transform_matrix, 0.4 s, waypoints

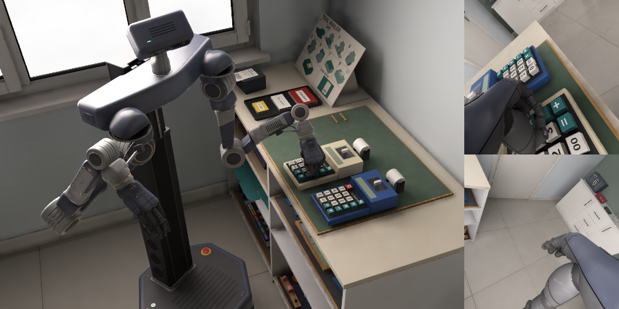R 277 -364 319, 1 0 -100, 100 1 1, 96, tips 15 -12 123, 21 106 124, 4 106 125, -13 107 122, -28 104 102. L 391 321 49, 0 0 -100, -83 56 0, 0, tips 16 -42 106, 19 -51 107, 6 -45 62, -10 -44 56, -22 -42 51. Base. Camera 1175 -1051 1406, -50 60 -62, 80 60 -7
right matrix: -0.007 1.000 0.005 0.277 1.000 0.007 0.001 -0.364 0.001 0.005 -1.000 0.319; gripper: 0.096; thumb: 0.015 -0.012 0.123; index: 0.021 0.106 0.124; middle: 0.004 0.106 0.125; ring: -0.013 0.107 0.122; little: -0.028 0.104 0.102
left matrix: -0.559 -0.829 0.001 0.391 -0.829 0.559 -0.004 0.321 0.003 -0.003 -1.000 0.049; gripper: 0.000; thumb: 0.016 -0.042 0.106; index: 0.019 -0.051 0.107; middle: 0.006 -0.045 0.062; ring: -0.010 -0.044 0.056; little: -0.022 -0.042 0.051
base: 0.000 0.000 0.000

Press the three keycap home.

right matrix: -0.006 1.000 0.005 0.277 1.000 0.006 0.001 -0.365 0.001 0.005 -1.000 0.320
left matrix: -0.559 -0.829 -0.001 0.369 -0.829 0.559 0.000 0.336 0.000 0.001 -1.000 0.051; thumb: 0.018 -0.047 0.102; index: 0.021 -0.045 0.104; middle: 0.006 -0.046 0.060; ring: -0.010 -0.044 0.054; little: -0.022 -0.043 0.049
